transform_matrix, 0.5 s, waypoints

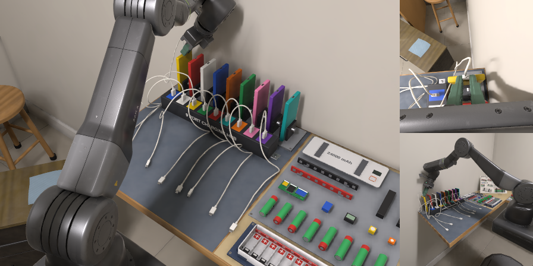R 748 304 170, 1 58 -82, 100 -1 0, 11. Base. Camera -119 -424 836, 58 46 -67, 60 -80 -2
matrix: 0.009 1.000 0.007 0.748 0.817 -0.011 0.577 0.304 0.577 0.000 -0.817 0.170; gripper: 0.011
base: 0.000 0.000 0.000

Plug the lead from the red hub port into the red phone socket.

matrix: 0.011 1.000 0.006 0.748 0.822 -0.012 0.569 0.303 0.569 -0.001 -0.822 0.170; gripper: 0.022
